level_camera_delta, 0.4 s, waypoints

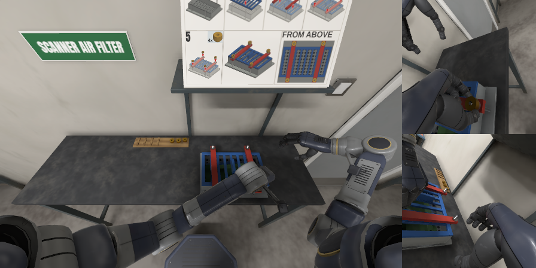R 375 504 342, -31 93 21, -76 -38 53, 65, tips 15 7 124, 21 86 126, 4 87 125, -12 87 122, -28 89 109. L 240 585 224, 0 100 0, -82 0 -57, 12, tips 16 -28 124, 15 -66 125, 7 -44 68, -10 -41 61, -21 -40 55. Base. Head 0 49. Camera 685, 0 75 66, 100 0 0

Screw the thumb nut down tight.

R500500500500500500499t500500500i500500500m500500500r500500500l500500500 L500500500500500500488t496488497i504512497m500500500r500500500l501500500 B500500500
